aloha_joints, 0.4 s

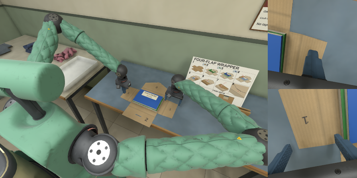R joints 104 66 -113 116 -89 77 -128, 677 -380 44, 0 2 -100, 6 100 2, 94. L joints 121 21 -127 122 103 -54 85, 595 -12 71, 2 -1 -100, 5 100 -1, 0. Torso joints 563. Base. Camera -29 -444 830, 63 35 -70, 45 -89 -4
[2.117, 0.361, -2.220, 2.130, 1.802, -0.948, 1.481, 0.00, 1.822, 1.153, -1.980, 2.025, -1.557, 1.345, -2.237, 0.86, 0.563, 0.000, 0.000, 0.000]

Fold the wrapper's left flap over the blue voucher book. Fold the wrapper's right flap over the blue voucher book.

[2.049, 0.469, -2.227, 2.131, 1.733, -0.996, 1.421, 0.00, 1.822, 1.155, -1.980, 2.024, -1.556, 1.345, -2.240, 0.86, 0.562, 0.000, 0.000, 0.000]
